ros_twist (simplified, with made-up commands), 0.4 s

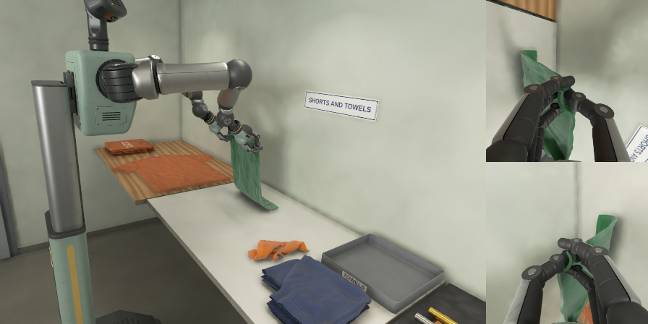R 699 -95 350, 77 -1 -64, -64 -1 -77, 0, tips 0 -1 142, 23 -4 143, 0 13 149, -23 -4 142. L 700 151 351, 77 1 -64, 64 0 77, 0, tips 0 3 142, 23 2 143, 0 -13 148, -23 2 143. Base. Camera -178 -1239 722, 55 78 -30, 83 -56 5

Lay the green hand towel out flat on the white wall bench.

right_twist: {linear: {x: -0.032, y: 0.001, z: -0.032}, angular: {x: 0.00, y: 0.04, z: 0.00}}
right_gripper: {position: 0.000}
right_thumb: {thumb_x: 0.000, thumb_y: 0.000, thumb_z: 0.000}
right_index: {index_x: 0.000, index_y: 0.000, index_z: 0.000}
right_middle: {middle_x: 0.000, middle_y: 0.000, middle_z: 0.000}
right_ring: {ring_x: 0.000, ring_y: 0.000, ring_z: 0.000}
left_twist: {linear: {x: -0.031, y: 0.001, z: -0.032}, angular: {x: 0.00, y: 0.04, z: 0.00}}
left_gripper: {position: 0.000}
left_thumb: {thumb_x: 0.000, thumb_y: 0.000, thumb_z: 0.000}
left_index: {index_x: 0.000, index_y: 0.000, index_z: 0.000}
left_middle: {middle_x: 0.000, middle_y: 0.000, middle_z: 0.000}
left_ring: {ring_x: 0.000, ring_y: 0.000, ring_z: 0.000}
cmd_vel: {linear: {x: 0.000, y: 0.000}, angular: {z: 0.000}}
